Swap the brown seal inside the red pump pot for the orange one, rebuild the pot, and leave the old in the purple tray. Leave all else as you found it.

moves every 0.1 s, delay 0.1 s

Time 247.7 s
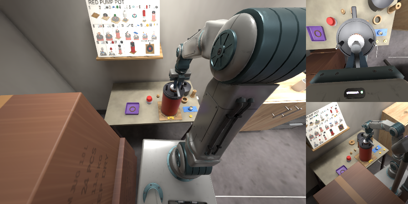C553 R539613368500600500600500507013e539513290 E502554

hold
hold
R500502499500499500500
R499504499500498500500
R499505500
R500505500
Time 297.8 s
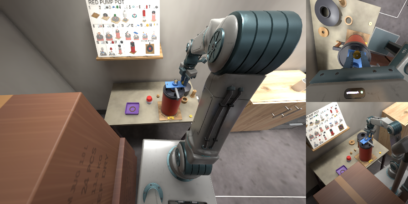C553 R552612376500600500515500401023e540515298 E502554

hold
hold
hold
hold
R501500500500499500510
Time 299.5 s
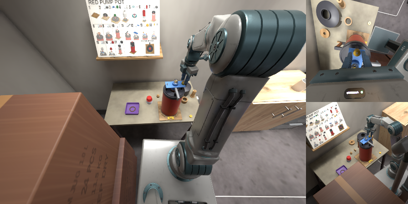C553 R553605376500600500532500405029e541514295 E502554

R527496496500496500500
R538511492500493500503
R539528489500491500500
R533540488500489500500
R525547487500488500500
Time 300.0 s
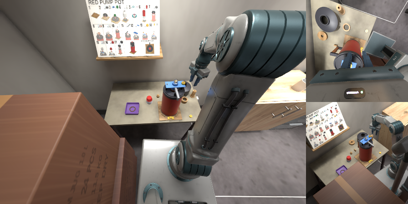C553 R569614371500600500544500410032e545515297 E502554

R520550486500487500500
R516551486500486499500
R513552487500486499503
R511552487500486500500
R511553487500486500500
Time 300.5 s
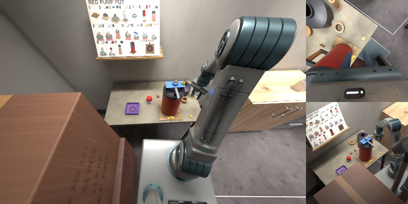C553 R578641365500600500565500424035e552520308 E502554

R510553488501487500500
R509553489501487500500
R509553490500488500500
R509553490500489500500
R508552493500491500500
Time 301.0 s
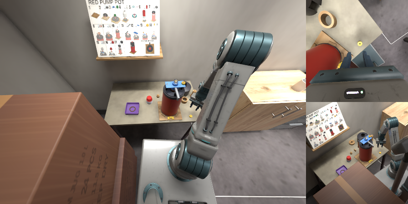C553 R583669359500600500581500441035e564533323 E502554

R507550495501492500500
R504541497501495500500
R501529498
R500514499
hold
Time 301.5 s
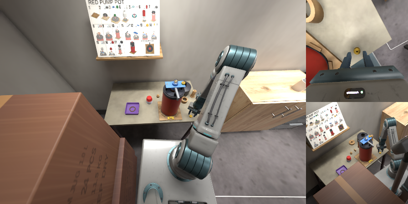C553 R585688357500600500585500448035e572546333 E502554

hold
R500500500
R500501500
R500507500
R500512501
R500514501
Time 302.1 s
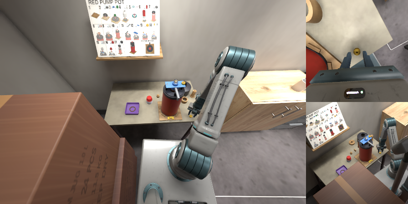C553 R585690357500600500585500448035e573548335 E502554

R500512500
R500507499
hold
hold
R500500500500500500482
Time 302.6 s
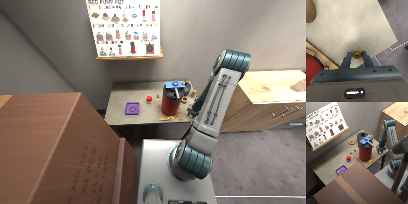C553 R585694357500600500585500448035e574551336 E502554

hold
hold
hold
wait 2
R500487500
R500472500
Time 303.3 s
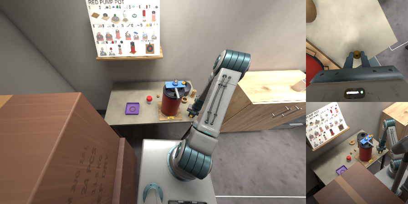C553 R585692357500600500585500448022e574549335 E502554

R499457499
R497448498499499499500
R494444497
R491443495500496500500
R489444491500484501500
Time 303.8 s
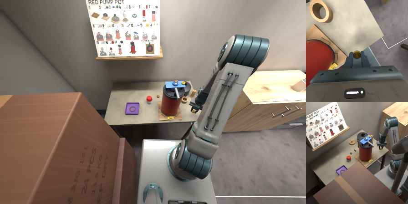C553 R582666356501600500587500450022e563530319 E502554

R486445488500471501500
R482448487500461500500
R480450485499455500500
R479452486499451500500
R478454487500450501500
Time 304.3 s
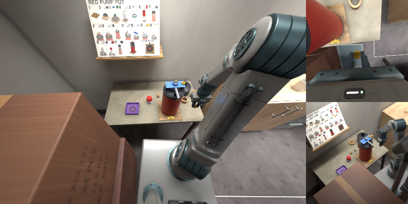C553 R573638349501600500598499518022e554515293 E502554

R477457489500449501500
R477460491500449500500
R477462494499449500500
R476462498499450500500
R475463501500450501500
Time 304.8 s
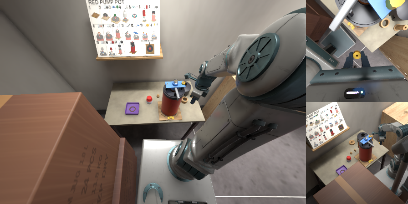C553 R561617345501600500545500589022e541510274 E502554

R474464504500449501500
R472465508500449501500
R471467513500450500500
R469470519500450500500
R468473524500449501500
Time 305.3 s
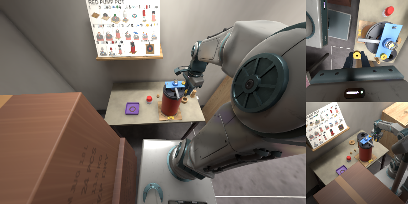C553 R546599350501600500457500590022e537510268 E502554

R466478531499450501500
R464483537500452501500
R465491541500456500500
R468499541501462501500
R477508532501473501500
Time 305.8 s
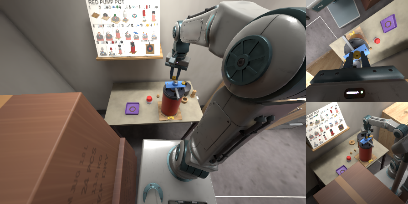C553 R528592369501600499404501528022e541512285 E502554

R487515520501484501500
R495521508500493500500
R499522502
R500515500
hold
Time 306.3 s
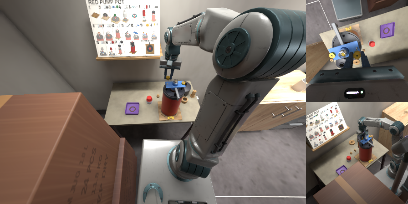C553 R524601374500600499401500514022e543514294 E502554

hold
hold
R500501500
R500503499
R501505499
R501506500
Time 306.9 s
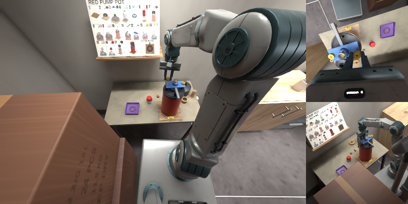C553 R524602374500600500401500514022e543514294 E502554

R501506500
R500506500
R500505500
R500505500
R501506499
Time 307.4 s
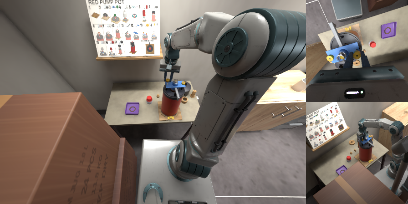C553 R525605374500600500401500514022e543514295 E502554

R501506499
R500506500
R500505500
R500505500
R500506500
